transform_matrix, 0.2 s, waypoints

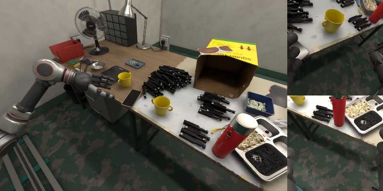R 496 -307 302, 69 39 -61, 50 -86 2, 126, tips 0 -75 145, 23 74 147, 0 74 147, -23 74 147. L 603 307 211, 62 -60 -51, -57 -79 22, 111, tips 0 65 145, 23 -63 147, 0 -63 147, -23 -63 147. Camera 356 -86 575, 57 46 -68, 62 -79 -2
right matrix: 0.522 0.503 0.688 0.496 0.319 -0.864 0.390 -0.307 0.791 0.016 -0.612 0.302; gripper: 0.126; thumb: 0.000 -0.075 0.145; index: 0.023 0.074 0.147; middle: 0.000 0.074 0.147; ring: -0.023 0.074 0.147
left matrix: 0.533 -0.573 0.622 0.603 -0.153 -0.789 -0.595 0.307 0.832 0.222 -0.508 0.211; gripper: 0.111; thumb: 0.000 0.065 0.145; index: 0.023 -0.063 0.147; middle: 0.000 -0.063 0.147; ring: -0.023 -0.063 0.147

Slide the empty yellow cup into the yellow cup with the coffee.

right matrix: 0.582 0.427 0.692 0.471 0.284 -0.904 0.319 -0.339 0.762 0.011 -0.648 0.306
left matrix: 0.515 -0.640 0.570 0.640 -0.263 -0.751 -0.605 0.278 0.816 0.162 -0.555 0.201; gripper: 0.101; thumb: 0.000 0.063 0.146; index: 0.023 -0.062 0.147; middle: 0.000 -0.062 0.147; ring: -0.023 -0.062 0.147
